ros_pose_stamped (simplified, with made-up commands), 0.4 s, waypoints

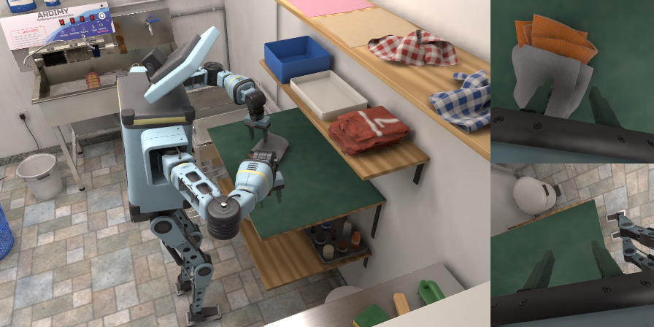R 327 -344 1015, 8 0 -100, -99 8 -8, 59. L 435 107 971, 3 -3 -100, -73 68 -4, 56. Base. Camera -31 -1358 2092, 20 75 -64, 95 -30 -5
right_pose: {position: {x: 0.3268, y: -0.3441, z: 1.0147}, orientation: {x: -0.678, y: 0.733, z: -0.031, w: 0.029}}
right_gripper: {position: 0.0595}
left_pose: {position: {x: 0.4354, y: 0.1068, z: 0.9715}, orientation: {x: -0.397, y: 0.917, z: -0.021, w: 0.007}}
left_gripper: {position: 0.0563}
base: {forward: 0.0000, left: 0.0000, turn_left: 0.000}

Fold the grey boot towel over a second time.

right_pose: {position: {x: 0.3269, y: -0.3440, z: 1.0144}, orientation: {x: -0.677, y: 0.734, z: -0.032, w: 0.028}}
left_pose: {position: {x: 0.4343, y: 0.1070, z: 0.9817}, orientation: {x: -0.398, y: 0.917, z: -0.019, w: 0.007}}
base: {forward: 0.0002, left: 0.0000, turn_left: 0.000}
